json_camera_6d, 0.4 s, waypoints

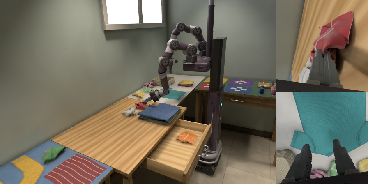R 348 -214 2027, 7 94 32, -54 31 -79, 41. L 71 87 1765, -85 44 27, 50 84 21, 2. Base. Camera 1485, -7 -94 -32
{"right": {"position": [0.348, -0.214, 2.027], "rotation": [0.842, 0.119, -0.527, -0.536, 0.305, -0.787], "gripper": 0.041}, "left": {"position": [0.071, 0.087, 1.765], "rotation": [0.135, -0.312, 0.940, 0.501, 0.840, 0.207], "gripper": 0.002}, "base": [0.000, 0.000, 0.000]}

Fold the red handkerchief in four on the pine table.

{"right": {"position": [0.348, -0.214, 2.027], "rotation": [0.842, 0.119, -0.527, -0.536, 0.305, -0.787], "gripper": 0.041}, "left": {"position": [0.067, 0.063, 1.758], "rotation": [0.100, -0.279, 0.955, 0.582, 0.795, 0.171], "gripper": 0.005}, "base": [0.000, 0.000, 0.000]}
